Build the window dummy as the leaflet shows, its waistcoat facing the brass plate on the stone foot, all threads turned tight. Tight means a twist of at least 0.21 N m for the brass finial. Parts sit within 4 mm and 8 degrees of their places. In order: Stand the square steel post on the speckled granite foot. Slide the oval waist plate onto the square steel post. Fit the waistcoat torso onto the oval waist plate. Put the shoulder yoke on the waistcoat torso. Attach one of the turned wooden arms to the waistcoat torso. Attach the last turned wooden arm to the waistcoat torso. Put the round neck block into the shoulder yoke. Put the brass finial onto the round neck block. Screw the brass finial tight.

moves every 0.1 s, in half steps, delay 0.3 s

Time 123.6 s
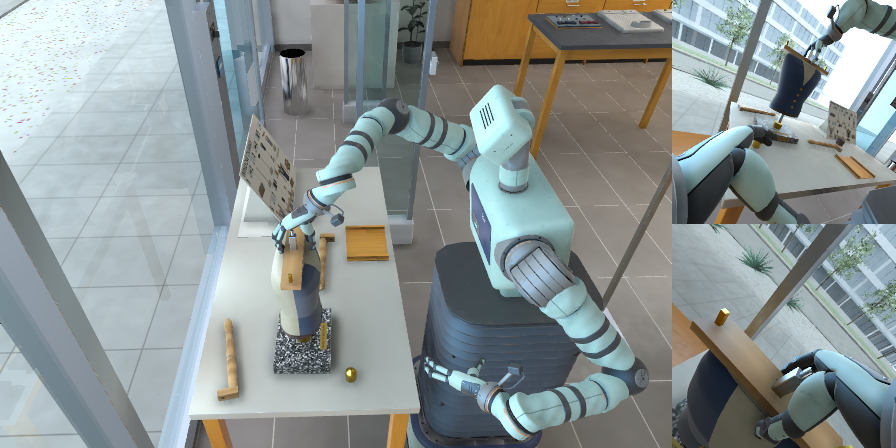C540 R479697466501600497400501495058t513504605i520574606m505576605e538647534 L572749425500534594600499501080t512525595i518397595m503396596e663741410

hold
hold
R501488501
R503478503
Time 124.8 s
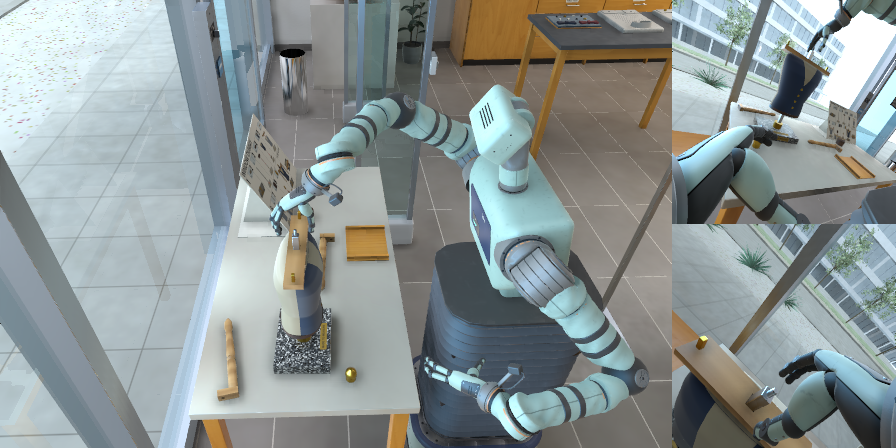C540 R479682467501600497400501498062t513502605i520577606m506577606e541643533 L572749425500534594600499500080t512525595i518397595m503396596e663741410

R509490545501538501500
R509494545500538500500
R509494545500536500500
R509498545501536499500
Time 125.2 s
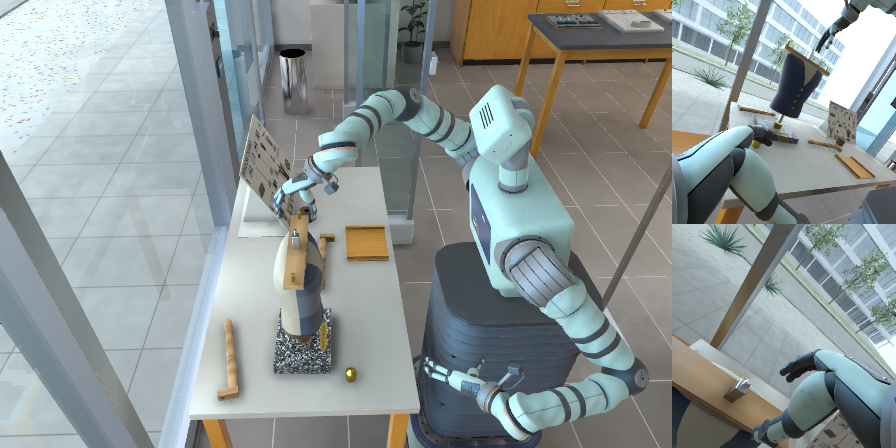C540 R480678475500600497402501520066t513500605i520579606m506579606e544638534 L572749425500534594600499500080t512525595i518397595m503396596e663741410

R506500545501536499500
R508502544501536499500
R509504545500536500500
R509506545500536500500
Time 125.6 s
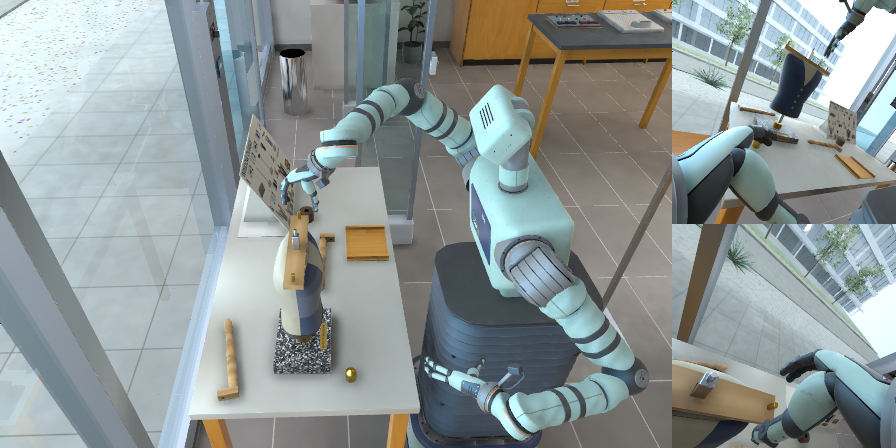C540 R482678484500600497412501547066t513500605i520579606m506579606e546635536 L572749425500534594600499500080t512525595i518397595m503396596e663741410

R509508545501536499500
R508510544501538499500
R508512544500538500500
R508514544500536500500
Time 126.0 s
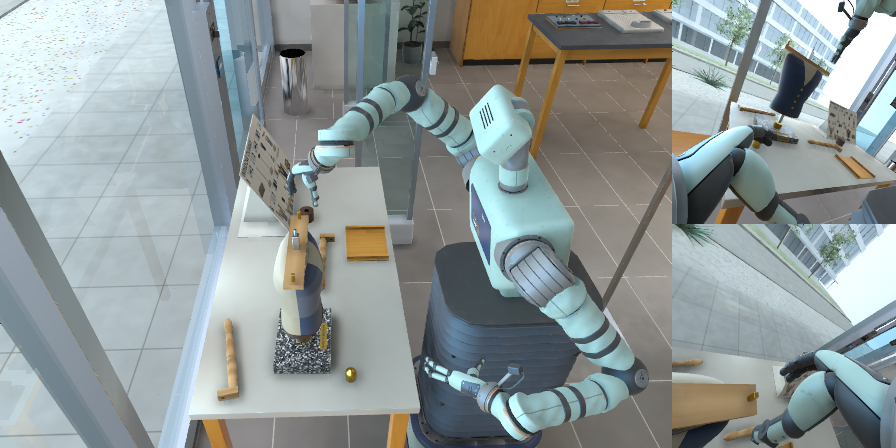C540 R483680494499600497428502569066t513500605i520579606m506579606e547634538 L572749425500534594600499500080t512525595i518397595m503396596e663741410

R509516545501536499500
R509520545501536499500
R508522544500536500500
R508524547500536500500
